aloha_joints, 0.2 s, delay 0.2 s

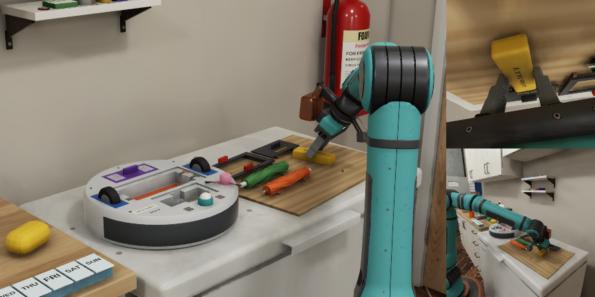R joints 52 6 104 34 58 -78, 578 -484 36, 53 10 -84, -18 98 0, 37. Camera -509 1039 684, 64 -69 -33, -73 -68 1
[0.903, 0.111, 1.815, 0.596, 1.011, -1.353, 0.34]

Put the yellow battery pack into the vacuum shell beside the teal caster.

[0.891, 0.076, 1.796, 0.585, 1.047, -1.322, 0.25]
